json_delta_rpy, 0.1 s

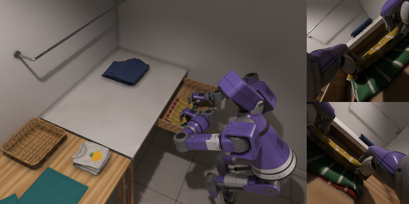R 504 -212 763, 44 4 -90, 87 23 44, 0, tips 15 39 125, 20 54 127, 4 53 126, -12 47 122. L 487 -46 762, 43 4 -90, -90 5 -43, 0, tips 15 -38 125, 22 -51 126, 4 -51 127, -13 -47 122. Base. Camera 122 1119 2032, 34 -64 -69, -86 -51 5

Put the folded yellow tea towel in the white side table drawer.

{"right": {"position": {"x": 1.1, "y": 0.2, "z": -1.0}}, "left": {"position": {"x": 0.7, "y": 0.0, "z": -0.5}}}
